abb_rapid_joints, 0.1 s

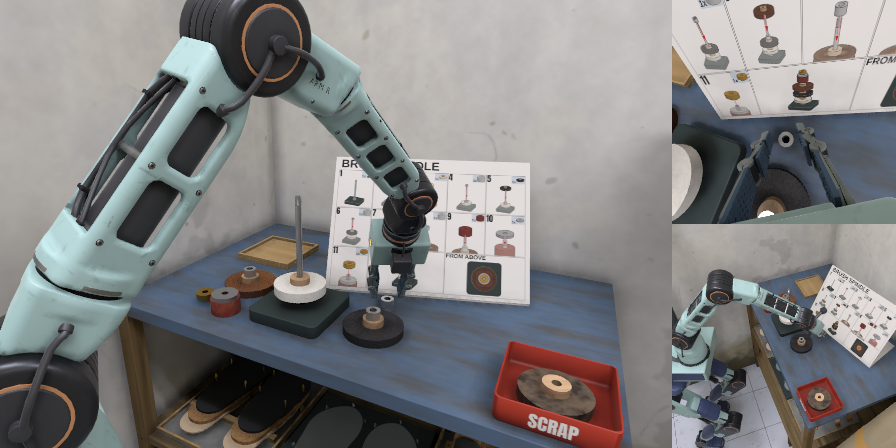R joints 13 31 18 100 31 33 -76, 623 125 43, 33 43 -84, 80 -61 0, 42. Torso joints 239. Base. Camera 22 -424 443, 61 72 -31, 76 -65 0
MoveAbsJ [12.9,31.3,17.7,99.8,30.6,32.6,-75.6], vmax, fine, tool0;
g_MoveTo 42.3;
Set_torso [239.0];
Set_base [0.0,0.0,0.0];

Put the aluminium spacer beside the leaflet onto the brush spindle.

MoveAbsJ [13.4,32.7,18.4,100.5,31.1,30.8,-76.9], vmax, fine, tool0;
Set_base [-0.1,-0.1,0.0];
